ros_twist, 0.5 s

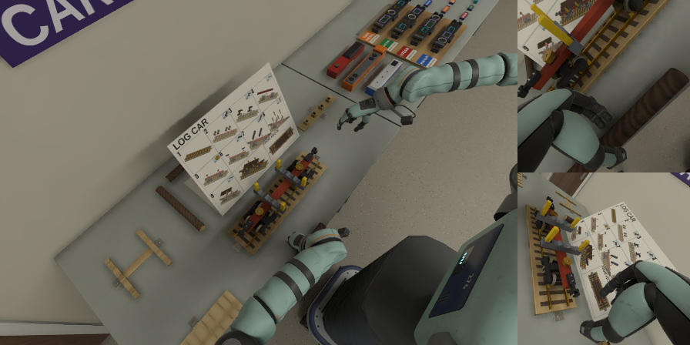R 475 -251 1032, 13 11 -99, 74 65 17, 25, tips 13 13 104, 12 66 106, 6 36 62. L 367 95 883, -25 -1 -97, -97 -3 25, 36, tips 13 -15 104, 20 -64 106, 6 -64 105. Base. Camera 301 310 1711, 36 -34 -87, -74 -67 -4

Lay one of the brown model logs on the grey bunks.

right_twist: {linear: {x: 0.000, y: 0.000, z: 0.000}, angular: {x: 0.00, y: 0.00, z: 0.00}}
right_gripper: {position: 0.025}
right_thumb: {thumb_x: 0.000, thumb_y: 0.000, thumb_z: 0.000}
right_index: {index_x: 0.000, index_y: 0.000, index_z: 0.000}
right_middle: {middle_x: 0.000, middle_y: 0.000, middle_z: 0.000}
left_twist: {linear: {x: -0.002, y: -0.001, z: -0.026}, angular: {x: 0.00, y: 0.01, z: 0.00}}
left_gripper: {position: 0.026}
left_thumb: {thumb_x: 0.000, thumb_y: -0.008, thumb_z: 0.000}
left_index: {index_x: 0.000, index_y: 0.009, index_z: -0.001}
left_middle: {middle_x: 0.000, middle_y: 0.009, middle_z: -0.001}
cmd_vel: {linear: {x: 0.000, y: 0.000}, angular: {z: 0.000}}
